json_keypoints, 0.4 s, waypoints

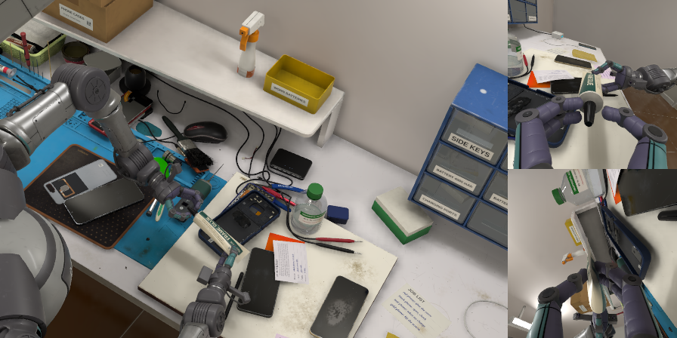R 452 86 93, 57 82 -5, -25 11 -96, 4, tips 0 -8 95, 8 6 96, -8 9 96. L 398 177 115, 55 -81 -20, -79 -58 20, 17, tips 0 14 84, 8 -14 85, -8 -14 84. Camera 66 -696 1295, 31 60 -74, 94 -31 13
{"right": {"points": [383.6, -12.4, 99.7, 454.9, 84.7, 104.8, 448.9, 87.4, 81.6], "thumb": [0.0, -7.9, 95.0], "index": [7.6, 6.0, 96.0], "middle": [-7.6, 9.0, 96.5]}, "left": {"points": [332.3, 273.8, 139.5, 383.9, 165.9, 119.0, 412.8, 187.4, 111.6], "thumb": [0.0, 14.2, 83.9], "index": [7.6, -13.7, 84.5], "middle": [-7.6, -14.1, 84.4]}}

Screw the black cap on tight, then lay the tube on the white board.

{"right": {"points": [383.4, -12.2, 99.8, 454.2, 85.2, 103.0, 449.2, 87.4, 83.8], "thumb": [0.0, 18.2, 75.0], "index": [7.6, -16.6, 80.4], "middle": [-7.6, -15.0, 81.4]}, "left": {"points": [333.4, 274.2, 140.2, 394.6, 169.6, 133.0, 405.0, 184.6, 100.5], "thumb": [0.0, 14.4, 84.0], "index": [7.6, -13.9, 85.0], "middle": [-7.6, -14.2, 84.4]}}
